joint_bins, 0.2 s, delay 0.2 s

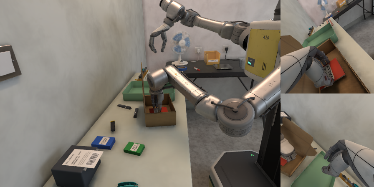R joints 93 71 -64 107 -101 82 -122, 597 -194 1105, 0 0 -100, 100 0 0, 24, tips 15 31 135, 25 71 135, 6 71 135, -11 72 131. L joints 52 30 -44 98 76 -75 -25, 624 5 822, 0 -1 -100, -4 100 -1, 52, tips 13 -16 134, 25 -83 136, 7 -86 136, -11 -79 131. Torso joints 642. Base. Camera 678 844 1257, 5 -93 -38, -100 -2 -9

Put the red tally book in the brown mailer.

128 128 128 128 128 128 128 58 128 128 128 128 128 128 128 128 128 128 128 128 128 128 127 127 127 129 128 93 128 128 128 128 128 128 128 128 128 128 128 128 128 128 128 128
